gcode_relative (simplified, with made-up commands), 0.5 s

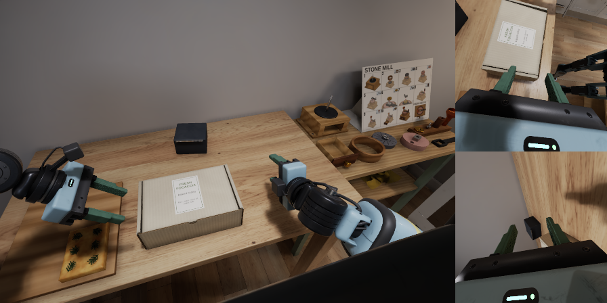R 453 -265 139, 92 -3 -40, -40 2 -92, 60. L 423 131 175, 0 -66 -75, -100 4 -3, 60. Base. Camera 96 -23 585, 70 -21 -68, -28 -96 0

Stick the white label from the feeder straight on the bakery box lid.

M2
